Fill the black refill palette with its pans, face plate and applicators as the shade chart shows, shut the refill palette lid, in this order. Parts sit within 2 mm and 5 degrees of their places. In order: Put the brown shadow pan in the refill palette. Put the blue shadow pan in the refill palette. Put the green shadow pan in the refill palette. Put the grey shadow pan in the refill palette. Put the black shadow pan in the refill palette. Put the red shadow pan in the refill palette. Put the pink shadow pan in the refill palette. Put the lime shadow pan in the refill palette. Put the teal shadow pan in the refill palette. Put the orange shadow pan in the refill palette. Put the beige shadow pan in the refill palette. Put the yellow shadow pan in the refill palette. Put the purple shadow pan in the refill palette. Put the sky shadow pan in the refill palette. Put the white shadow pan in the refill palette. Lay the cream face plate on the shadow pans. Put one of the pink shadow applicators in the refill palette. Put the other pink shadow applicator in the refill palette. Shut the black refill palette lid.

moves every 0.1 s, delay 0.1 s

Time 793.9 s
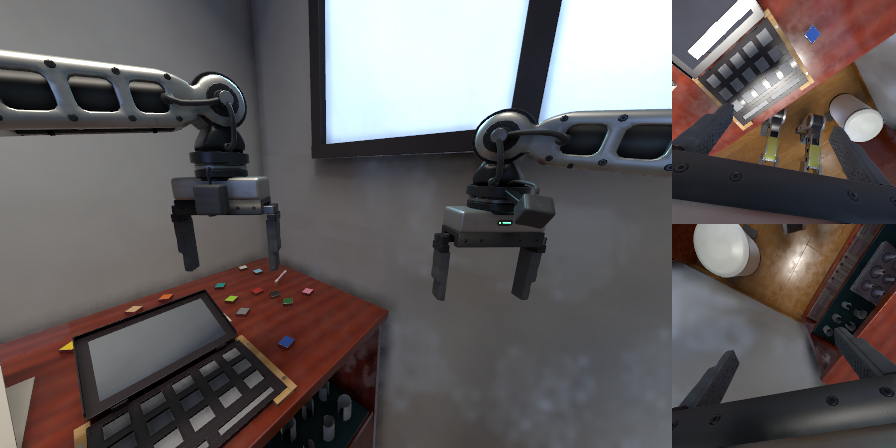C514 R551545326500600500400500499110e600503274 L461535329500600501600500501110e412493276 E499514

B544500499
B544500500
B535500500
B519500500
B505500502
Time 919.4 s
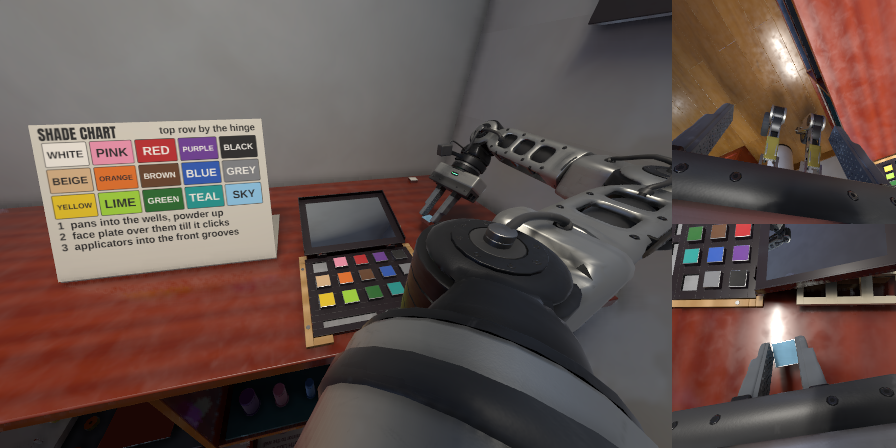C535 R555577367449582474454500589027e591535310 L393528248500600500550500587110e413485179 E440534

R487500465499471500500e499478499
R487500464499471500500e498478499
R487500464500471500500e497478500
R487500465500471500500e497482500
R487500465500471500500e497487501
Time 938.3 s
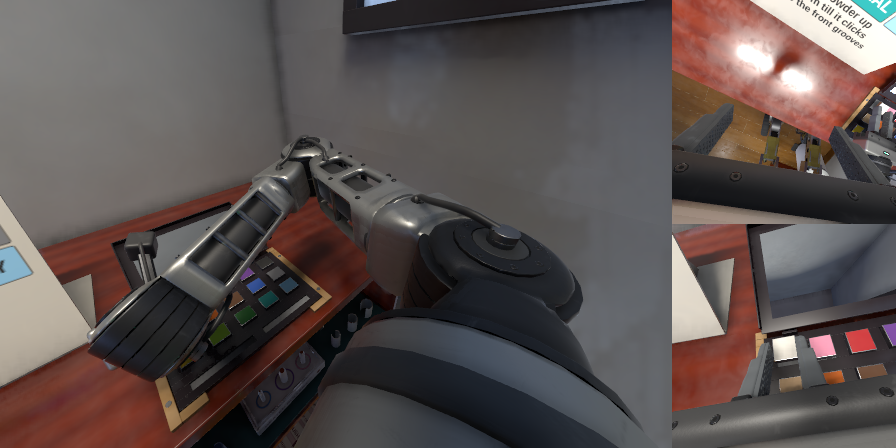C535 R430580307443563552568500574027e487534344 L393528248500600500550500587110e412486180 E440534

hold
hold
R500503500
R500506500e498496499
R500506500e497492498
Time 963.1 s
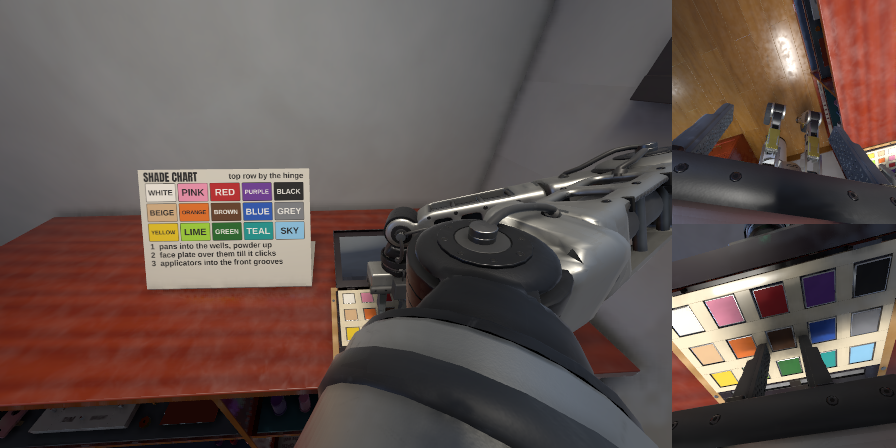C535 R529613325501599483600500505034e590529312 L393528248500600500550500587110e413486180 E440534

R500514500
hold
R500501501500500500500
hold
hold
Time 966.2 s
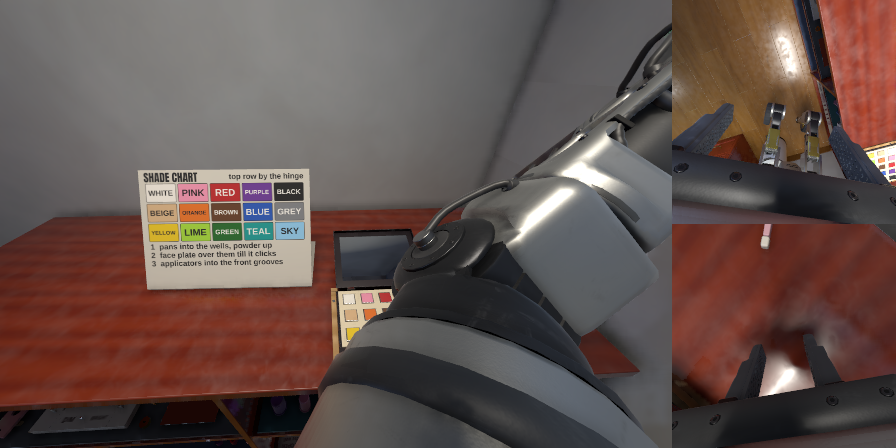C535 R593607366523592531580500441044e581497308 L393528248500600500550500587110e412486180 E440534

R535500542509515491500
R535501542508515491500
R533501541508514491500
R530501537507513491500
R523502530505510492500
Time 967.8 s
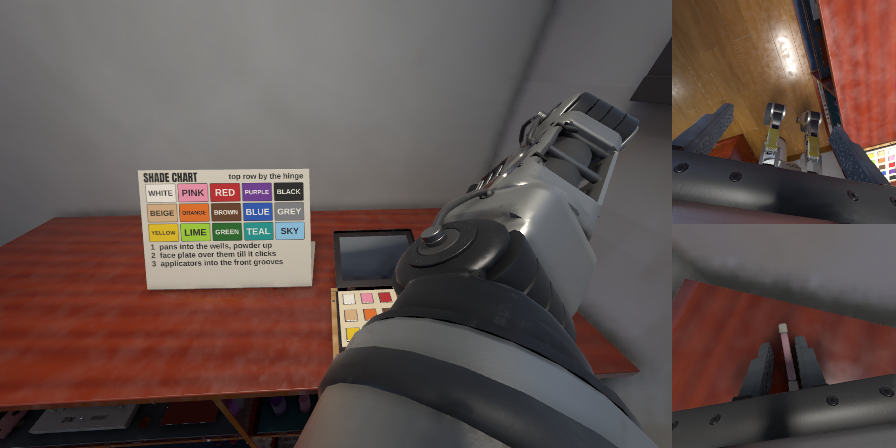C535 R621611398556576534552499415026e577519329 L393528248500600500550500587110e412486180 E440534

R500511500
R500507500
hold
hold
hold
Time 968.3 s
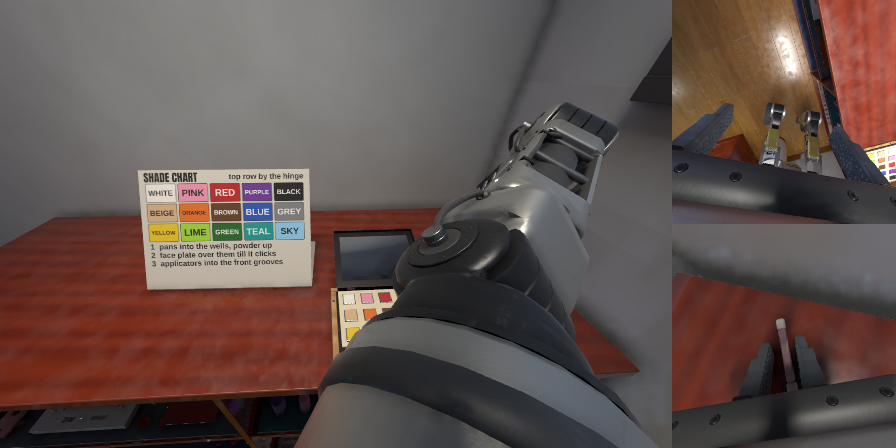C535 R621615398556575534552500415026e575522331 L393528248500600500550500587110e412486180 E440534

R500500499500500500474
hold
R500500500
hold
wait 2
R499495499
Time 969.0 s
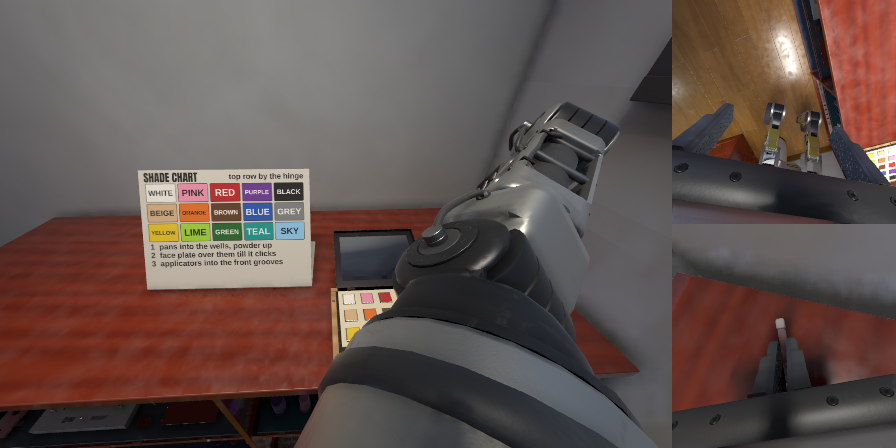C535 R621615398556575534552500415008e575522331 L393528248500600500550500587110e412486180 E440534

R498489498500502500500
R493486492500508500500
R487487484500515500500
R482491479500522500500
R480495477500527500500e498500502
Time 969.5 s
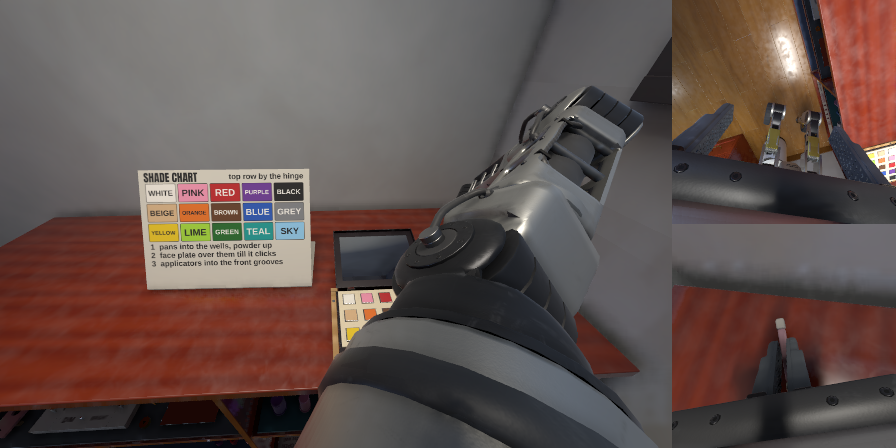C535 R617609393561575525538500407008e576517329 L393528248500600500550500587110e412486180 E440534

R479498476499529499500e497506505
R478500475499529500500
R478500475499529500500
R479500475499530500500
R479501475500530500500
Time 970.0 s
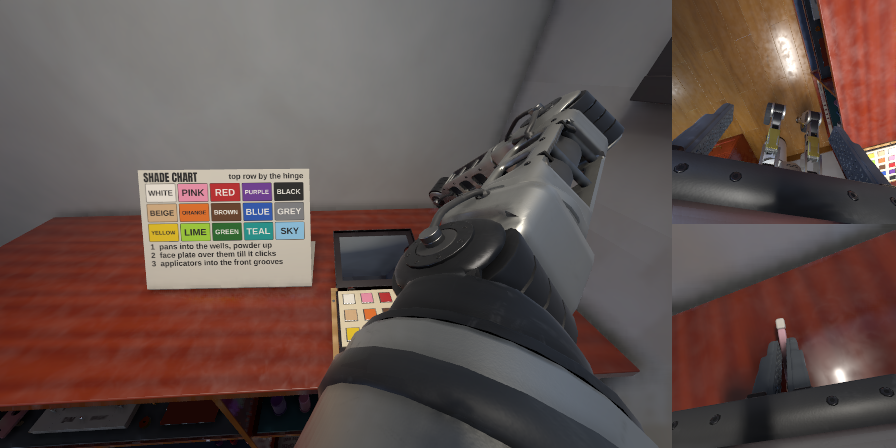C535 R605608380565575489484500401008e575519331 L393528248500600500550500587110e412486180 E440534

R478500475500529500500
R478500475500529500500
R479500476500529500500
R479500476499529500500e501506500
R479500475499529500500
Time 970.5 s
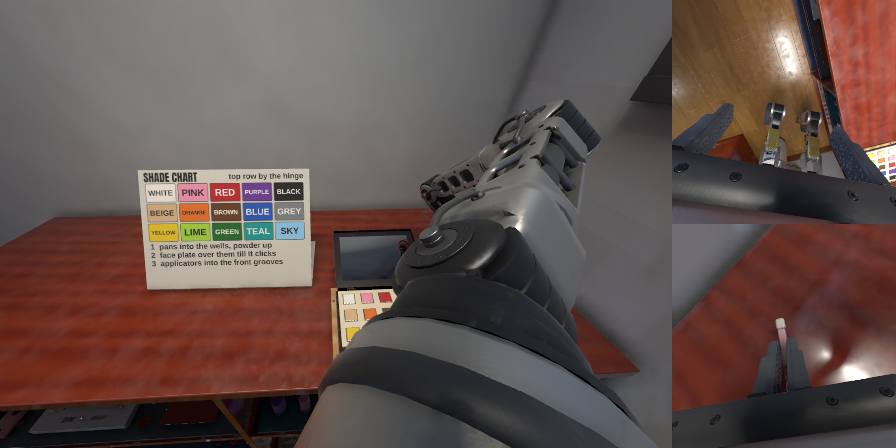C535 R593608366550575457434500425008e573521334 L393528248500600500550500587110e412486180 E440534

R478500475500529500500
R480499476500528500500
R484499482500522500500
R489500487500515500500
R491500489500512501500e493489504
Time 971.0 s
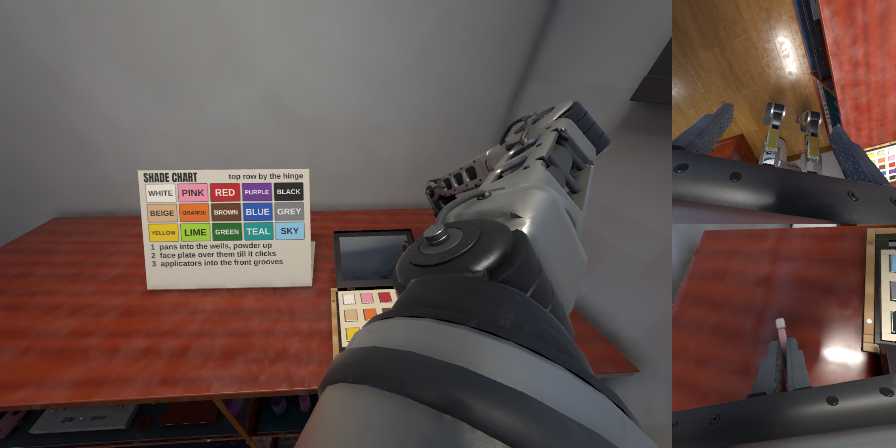C535 R583608354525575438407501464008e574522332 L393528248500600500550500587110e412486180 E440534

R492500490500512501500e484482509
R491500489500513500500e481482511
R487500486500516500500e480483510
R485500484500519500500e480484509
R484499482500522500500e480485508
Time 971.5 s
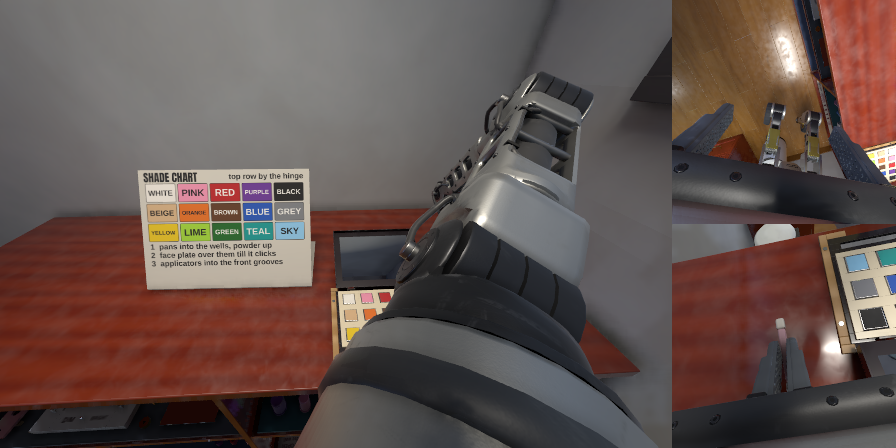C535 R577607347507575434401500490008e567513336 L393528248500600500550500587110e412486180 E440534

R481499478500526500500e481485506
R479500476500529500500e483486504
R479499476500529500500e488487501
R479499476500529501500e493488498
R478500475500529501500e494490498
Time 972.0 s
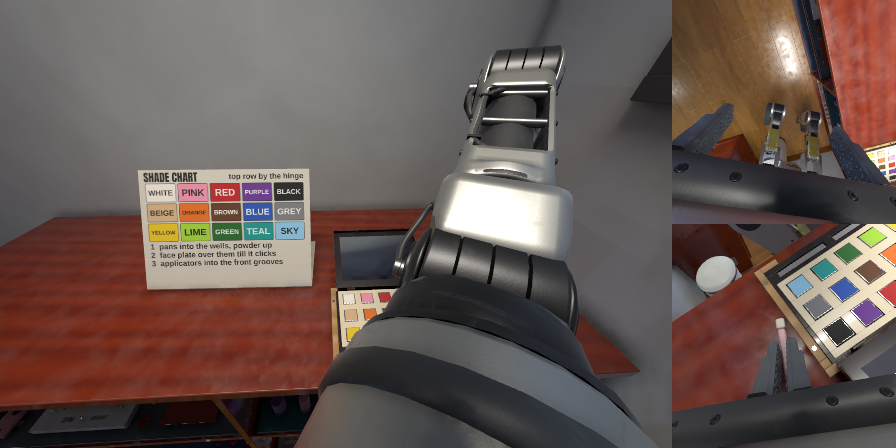C535 R566607335474575439408501540008e557506339 L393528248500600500550500587110e412486180 E440534

R478499475500529500500e491491500
R478499476500529500500e488494503
R478499476500529500500e487498505
R479500476500529500500e492500504
R479500476500529500500
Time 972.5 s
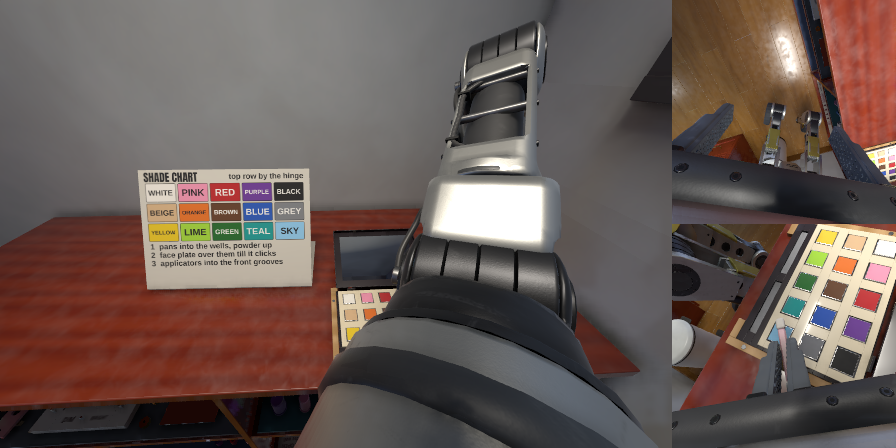C535 R554607321446575462443501582008e552501339 L393528248500600500550500587110e413486180 E440534

R479501476500529500500
R479501477500528500500
R481502479500525500500
R486505483500519500500
R491508489500509500500
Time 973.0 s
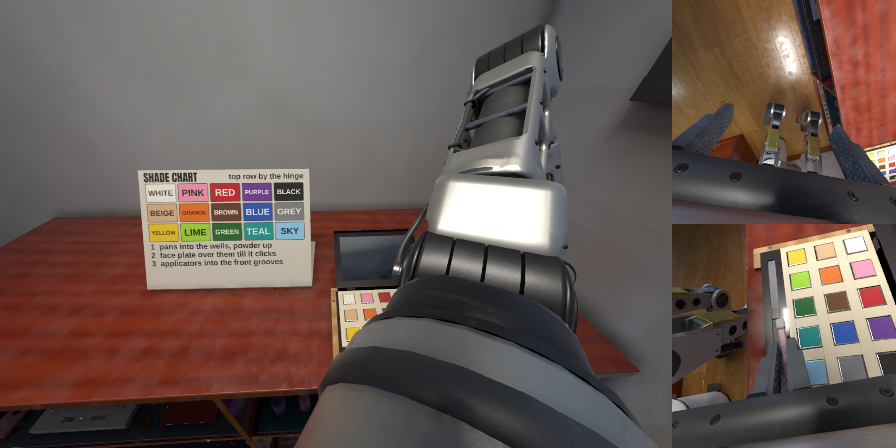C535 R543608309434575494491500600008e556503338 L393528248500600500550500587110e412486180 E440534

R495509494
R497508498
R500505500
hold
R500501500
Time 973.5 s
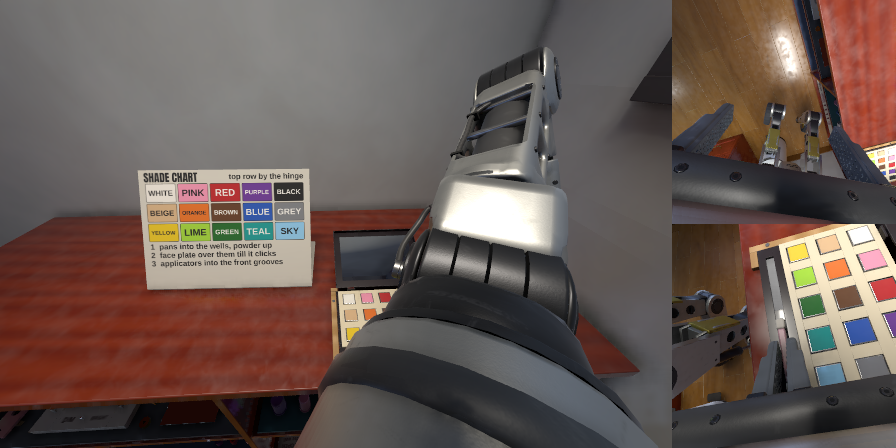C535 R542612307434575496495500600008e559508339 L393528248500600500550500587110e412486180 E440534

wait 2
R500501500
R500502501
R500503501
R500504500
R500504500
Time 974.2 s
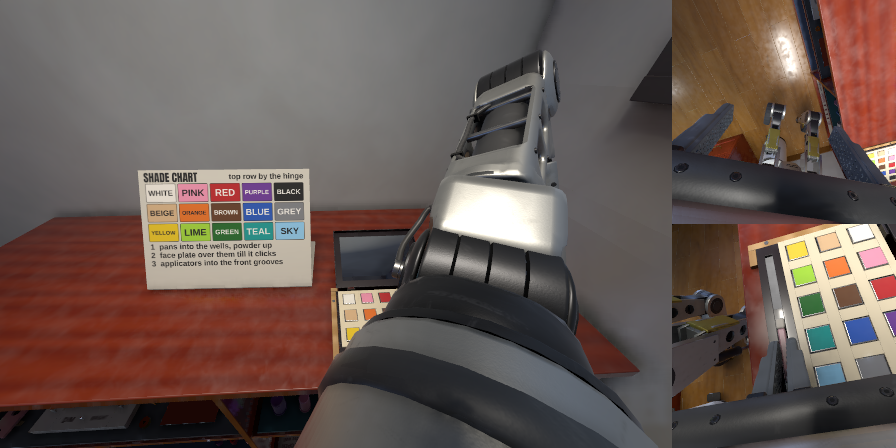C535 R541613307434575496495501600008e559508339 L393528248500600500550500587110e412486180 E440534

hold
R500501500
hold
hold
R500501500500500500510
R500501500500500500504
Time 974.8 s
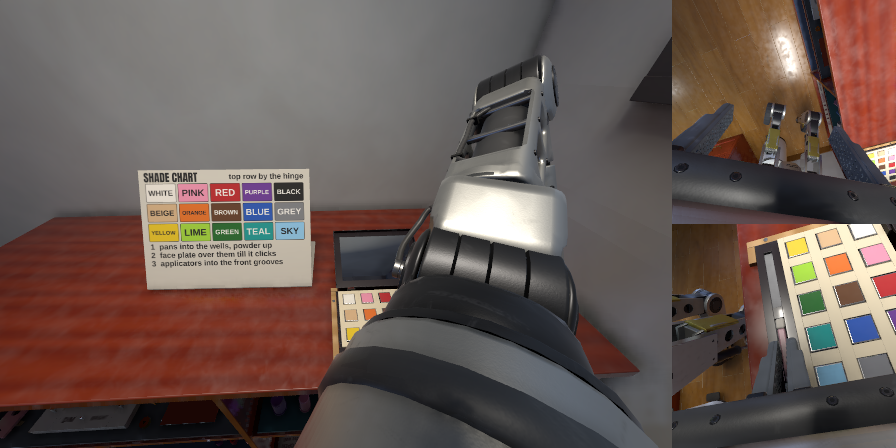C535 R542614307434575496495500600008e560510339 L393528248500600500550500587110e412486180 E440534

hold
hold
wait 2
R500495500
R500488501501500500500
R498478506507497500500
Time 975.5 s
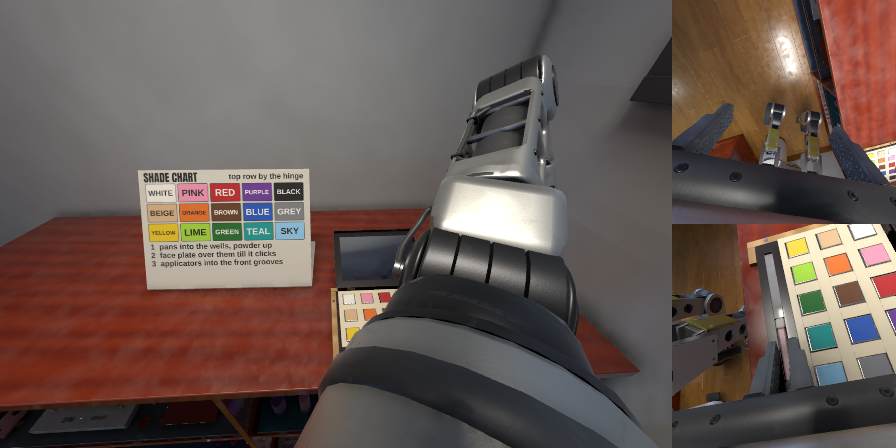C535 R542613307434575496495500600012e559509339 L393528248500600500550500587110e412486180 E440534

R497472513513493500540
R496471523519489500540
R494473531523486500537e492465479
R492476535524486501500e496470478
R493479536524486502500e498479481
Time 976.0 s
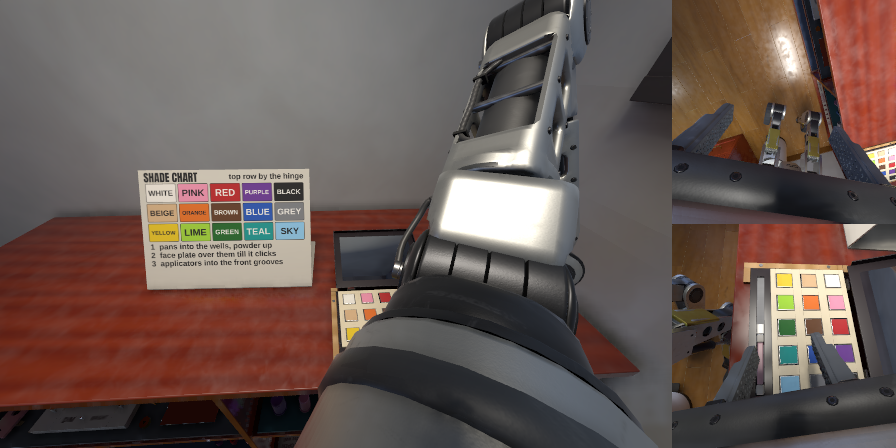C535 R540599316434575507480473594060e554492332 L393528248500600500550500587110e412486180 E440534

R493480537525486503500
R492480537525485503500
R493481537524485503500
R493481537524486504500
R493480537524486505500
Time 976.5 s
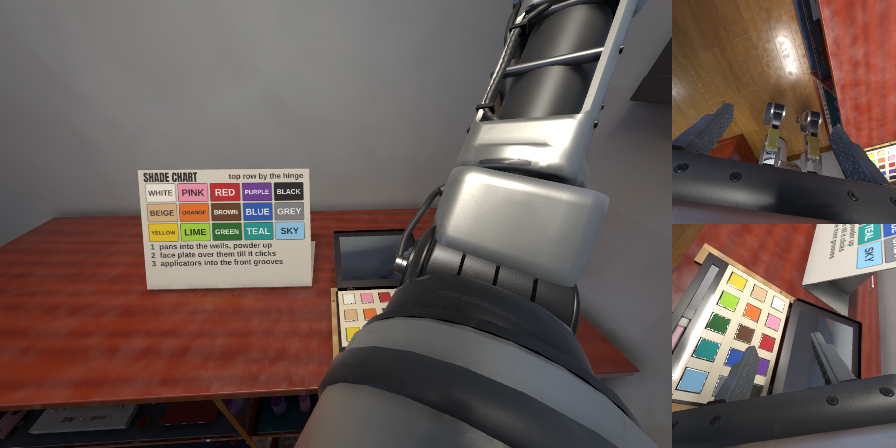C535 R536588337427565520459434563060e555483323 L393528248500600500550500587110e413486180 E440534

R493480536524486505500
R493481536524486505500
R492482535523486506500
R492482534523487506500
R491483533523487506500
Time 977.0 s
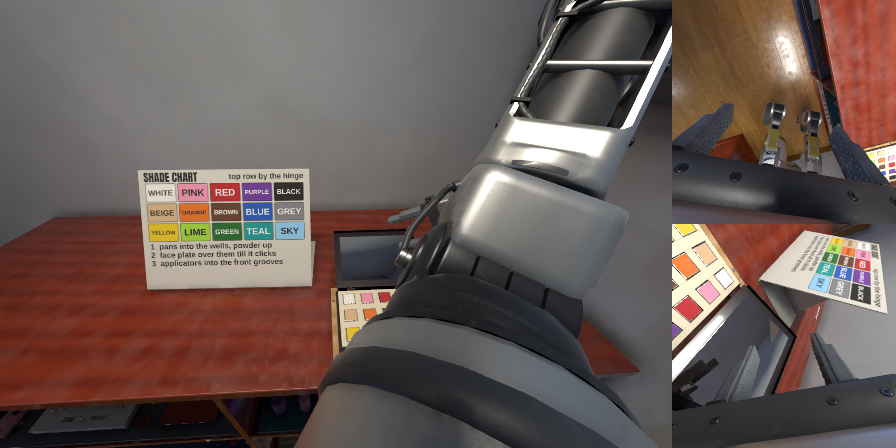C535 R532577357415547524456412515060e562485320 L393528248500600500550500587110e412486180 E440534

R487485530522488506500
R483488526521489506500
R477492521521489507500
R471495516521489507500
R466499511522489507500
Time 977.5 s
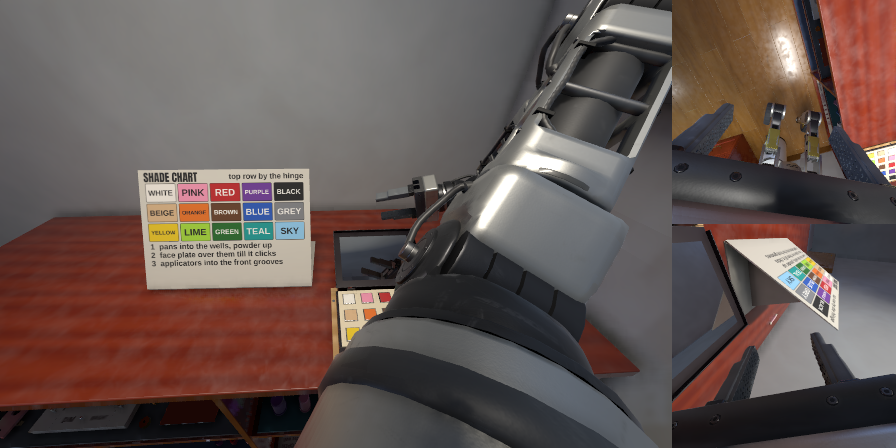C535 R523570372405527518468411468060e568495323 L393528248500600500550500587110e412486180 E440534

R463501507524489507500
R462503504525489508500
R463504503524489508500
R466504502522491507500
R470503502520493507500
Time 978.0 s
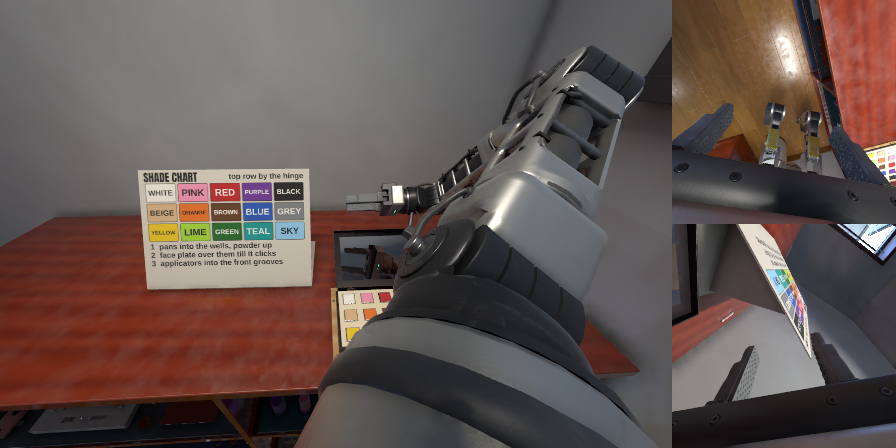C535 R503571376400507504492432427060e571510331 L393528248500600500550500587110e412486180 E440534

R478502501513495505500
R486501501506497502500
R494501501
R498500500501500500500
hold
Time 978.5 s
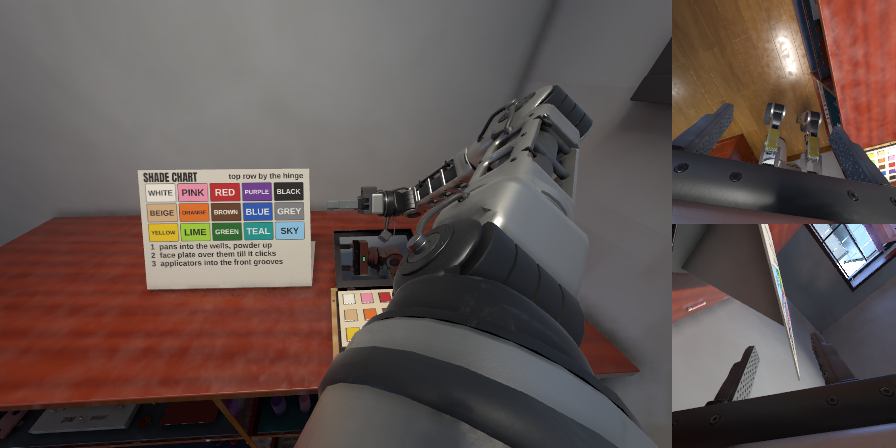C535 R493572377400500497503449414060e569518336 L393528248500600500550500587110e412486180 E440534

hold
R496500500
R491500500
R483501499
R477500499
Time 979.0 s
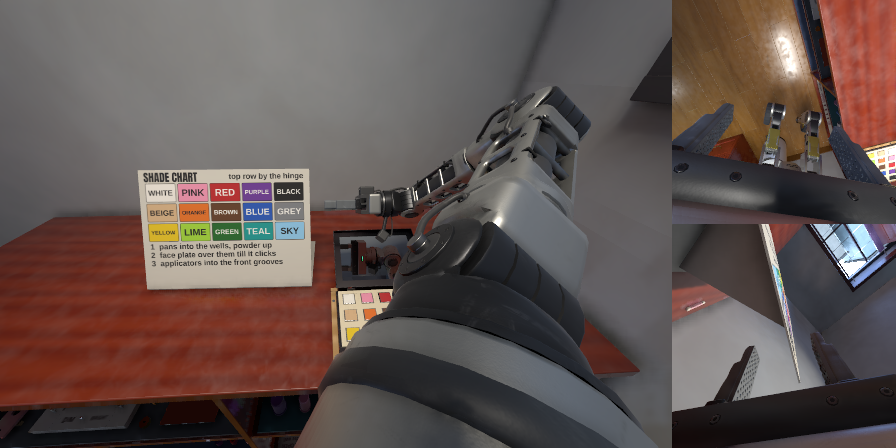C535 R491572376400500497503450414060e569518336 L393528248500600500550500587110e412486180 E440534

R474500499
R475500499
R481500500
R487500500
hold
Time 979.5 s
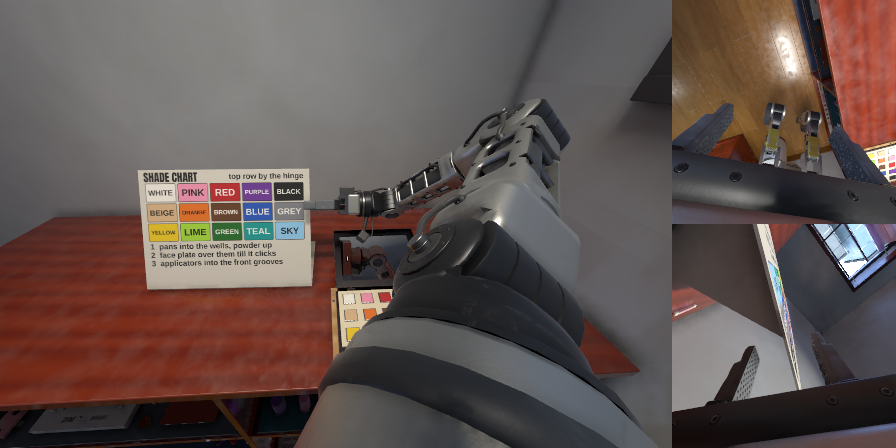C535 R478572376400500497503450414060e567522338 L393528248500600500550500587110e413486180 E440534

hold
R500500500
R500500500500500500460
R500500500500500500460
R500500500500500500460
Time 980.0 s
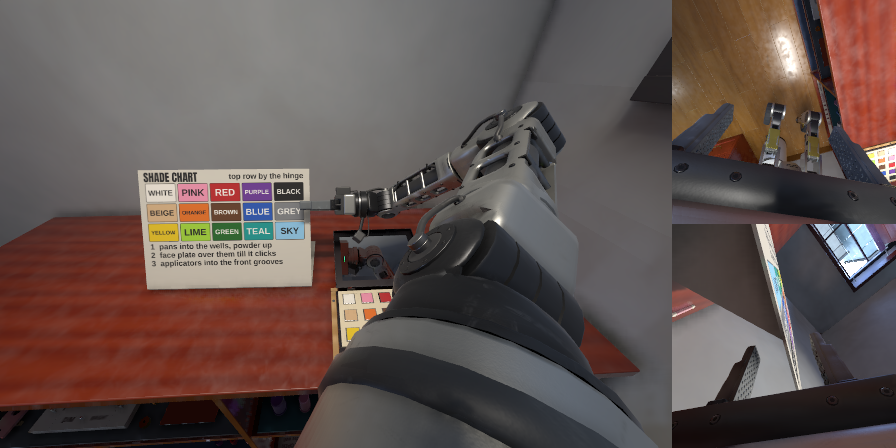C535 R476572376400500497503450414043e567522339 L393528248500600500550500587110e412486180 E440534

R500500500500500500473
hold
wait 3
R500498500
R499495500
R493493500
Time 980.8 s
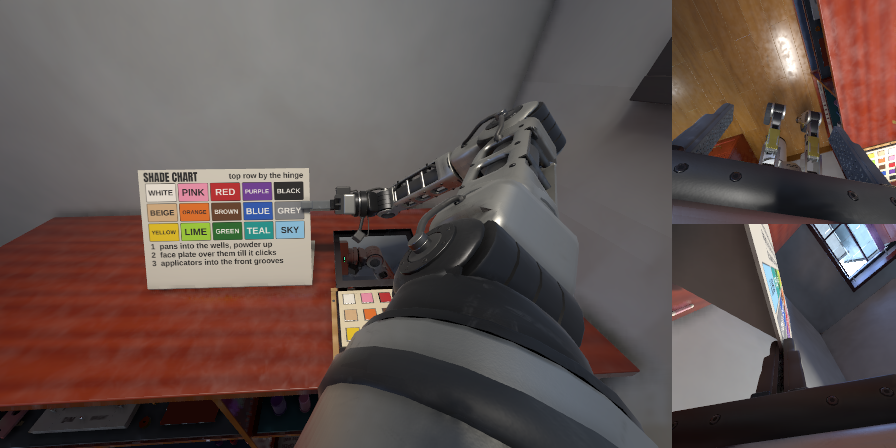C535 R476571376400500497503450414003e567522338 L393528248500600500550500587110e412486180 E440534

R487493499
R478495499
R471497499499500502500
R465498498
R463498498
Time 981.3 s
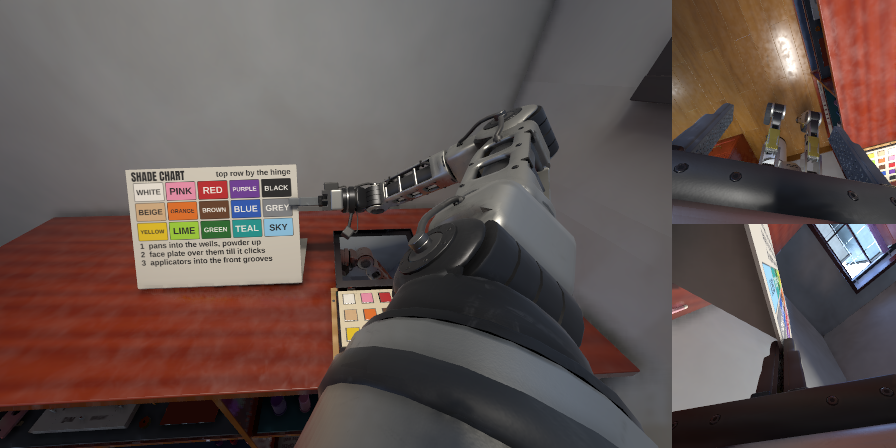C535 R467569376400502497502449414003e565524340 L393528248500600500550500587110e412486180 E440534

R462498498
R462498498
R462498498
R463499498
R463499498
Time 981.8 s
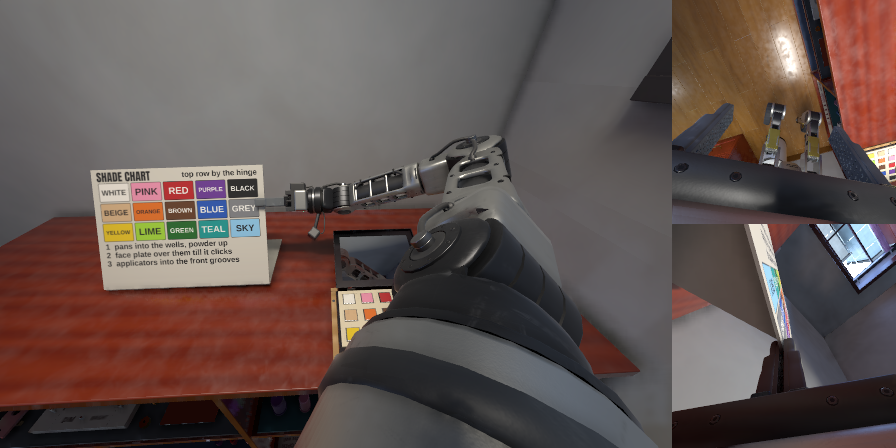C535 R446569375400502497502449414003e558536345 L393528248500600500550500587110e413486180 E440534

R462498498
R462498498
R462498498
R462499498
R462499498
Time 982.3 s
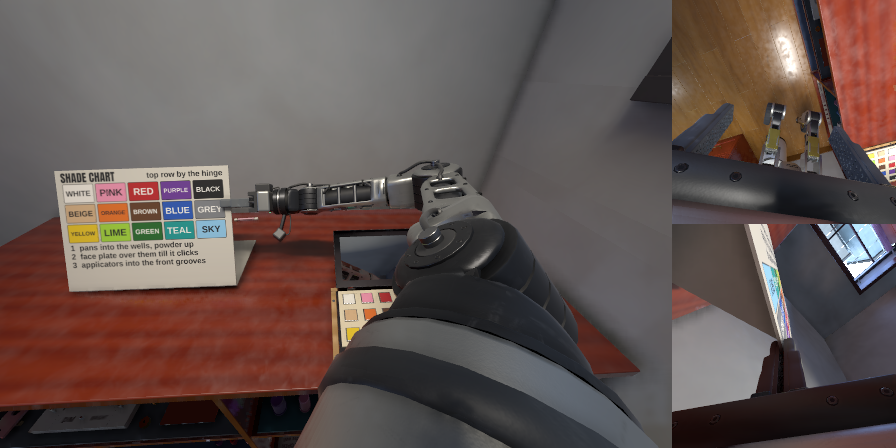C535 R425569373400502497502449414003e545548349 L393528248500600500550500587110e413486180 E440534

R462498498
R463498498
R463498498
R463499499
R465498498
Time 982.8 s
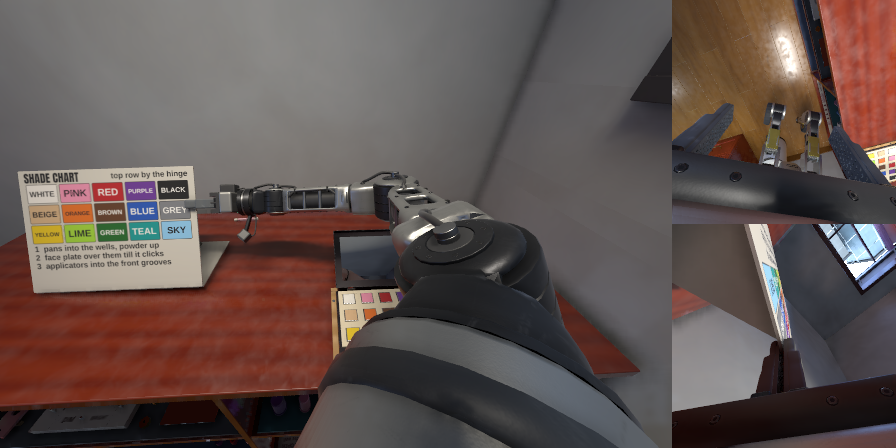C535 R404569372400501497502449414003e526554351 L393528248500600500550500587110e413486180 E440534

R470499498
R478501499
R485504500
R492506499
R497506499
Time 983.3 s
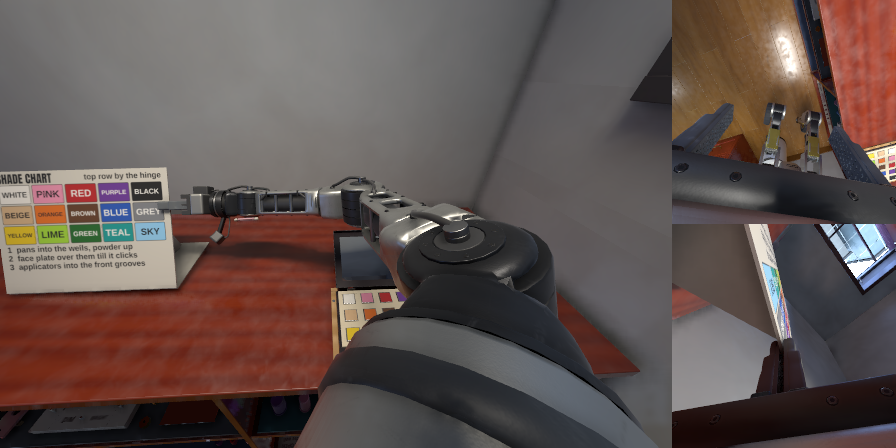C535 R390570372400501497502449414003e511556349 L393528248500600500550500587110e413486180 E440534

R500504500
hold
hold
R500501500500500499540
R500501500500500499540
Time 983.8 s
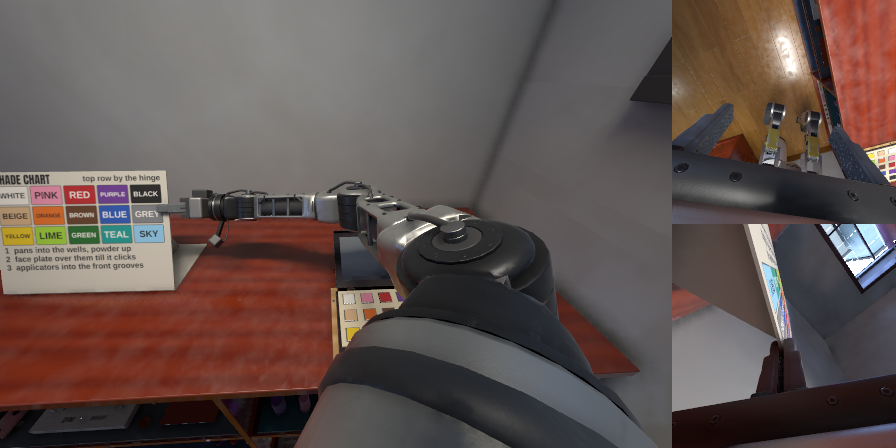C535 R389571372400499497503450414003e510557349 L393528248500600500550500587110e412486180 E440534

R500501500499500500525
hold
R501500500
R506499500
R513500500
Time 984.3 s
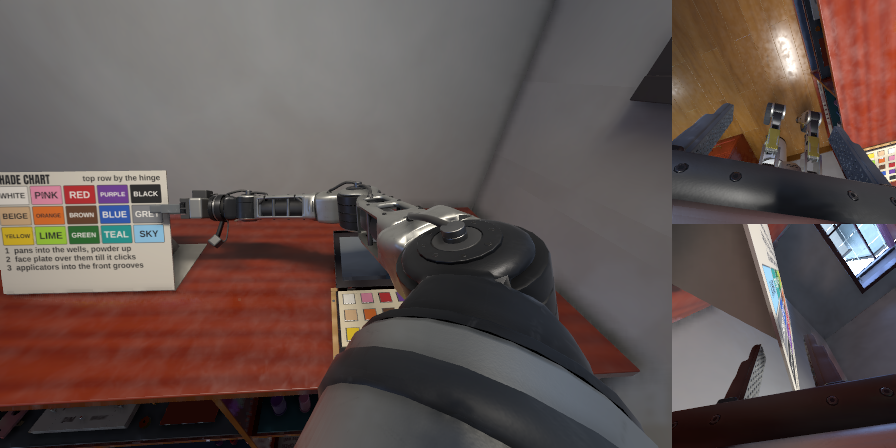C535 R389572372400500497503449414045e510557349 L393528248500600500550500587110e412486180 E440534

R523500501
R531500502501500500500
R530499508505500499500
R525498515510500497500
R527497524517500494500
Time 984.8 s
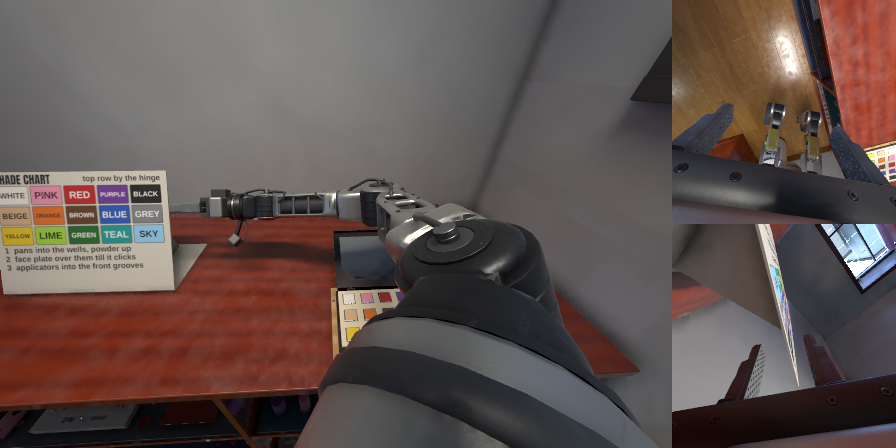C535 R401571373400500498502452413045e523556350 L393528248500600500550500587110e412486180 E440534

R533498530522500492540
R539501533524500490540
R541506531525499487540
R542510529524498485521
R544514527523498484500
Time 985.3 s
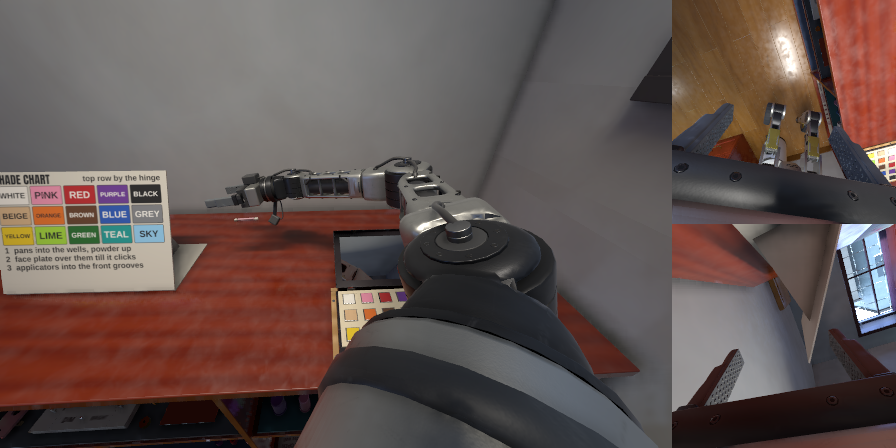C535 R420572389402518501497490401099e535545352 L393528248500600500550500587110e412486180 E440534

R545518525521498483500
R546520523520498481500
R547521521518498480500
R547522520517498481500
R548522518516498480500
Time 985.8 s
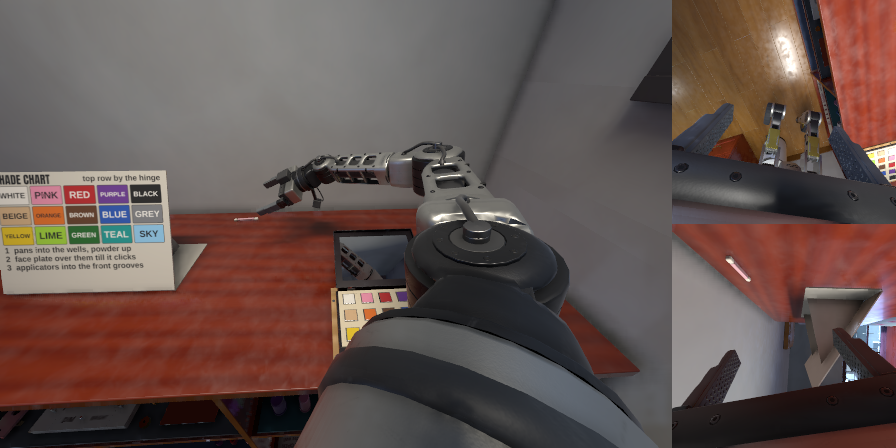C535 R446581402413548510506529405106e546539350 L393528248500600500550500587110e412486180 E440534

R549522517514498479500
R549521516513498480500
R550522515512497479500
R551521514511497478500
R552518514511497479500
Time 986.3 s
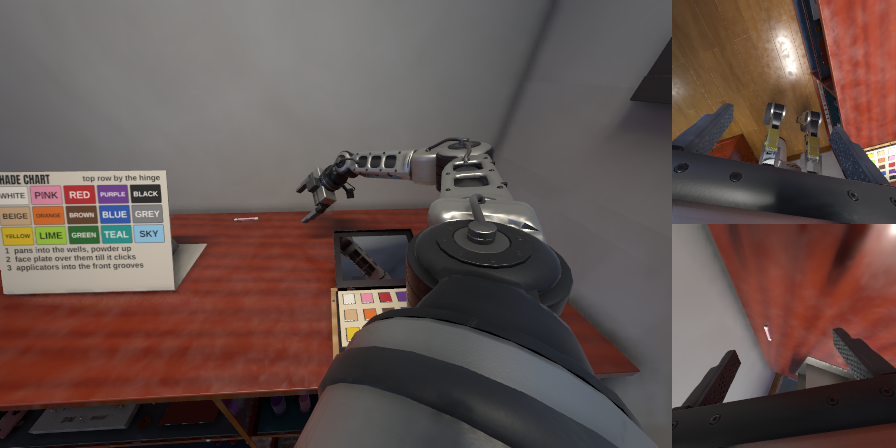C535 R473593411435573522525548416106e555536347 L393528248500600500550500587110e412486180 E440534

R553516513511497479500
R554515511510498478500
R554514510509498477500
R555511510509497477500
R556509509508497477500e512500493 Le500500500
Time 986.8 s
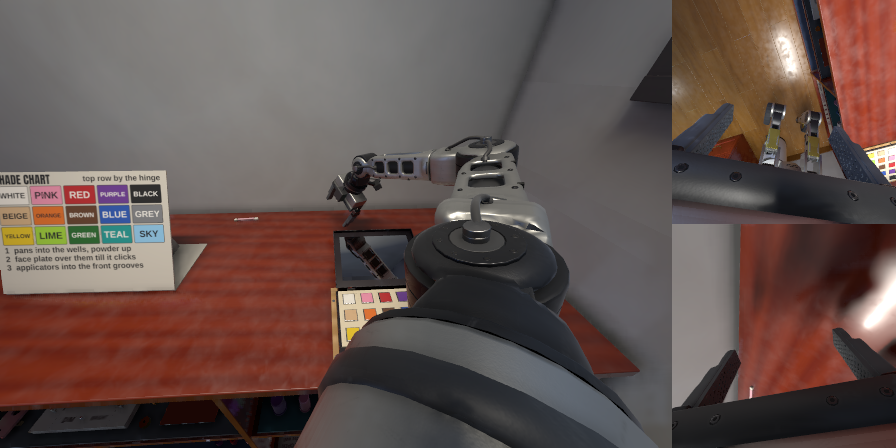C535 R502602418468588536550548428106e562535343 L393528248500600500550500587110e412486180 E440534

R556507508508497476500
R556504508508496475500
R557501507507496474500
R556497506507496474500
R554494505508496474500
